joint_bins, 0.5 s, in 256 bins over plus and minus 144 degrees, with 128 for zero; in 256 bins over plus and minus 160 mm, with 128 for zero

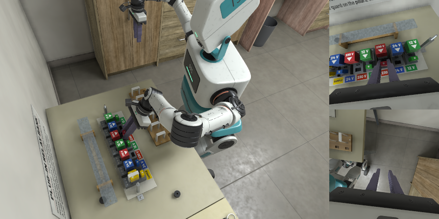R joints 150 79 -122 115 -69 110 22, 334 -390 193, 0 0 -100, 25 -97 0, 31. L joints 120 29 -124 125 -111 70 -68, 469 147 51, 51 12 -85, 21 -98 -1, 21. Torso joints 217. Base. Camera 479 678 952, -20 -57 -80, -97 21 10

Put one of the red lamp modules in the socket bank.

128 128 128 128 128 128 128 61 128 128 128 128 129 128 128 67 128 128 128 128
